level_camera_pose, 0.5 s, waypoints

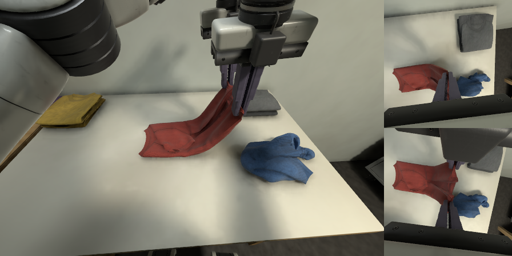R 106 197 254, 7 99 10, 99 -8 6, 4. L 100 197 372, 11 99 -4, 99 -11 6, 6. Base. Head 3 46. Camera 376, 0 72 70, 100 0 0
R527549313507599510599492506004 L525549343511599496599489506006 B500500500 E500500

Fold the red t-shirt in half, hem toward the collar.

R529549314514598511599485506000 L528549344520598497598480506007
